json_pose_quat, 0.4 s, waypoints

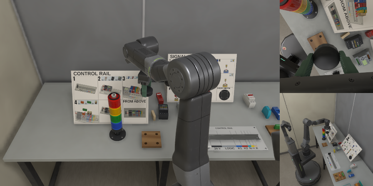R 524 -65 287, 0 -1 -100, 70 -72 1, 56. Base. Camera -155 313 918, 69 -35 -64, -45 -89 0
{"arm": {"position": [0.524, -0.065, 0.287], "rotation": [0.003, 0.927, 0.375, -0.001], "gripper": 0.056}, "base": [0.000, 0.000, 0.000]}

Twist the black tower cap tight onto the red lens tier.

{"arm": {"position": [0.556, 0.046, 0.323], "rotation": [0.002, 0.902, 0.431, 0.000], "gripper": 0.050}}
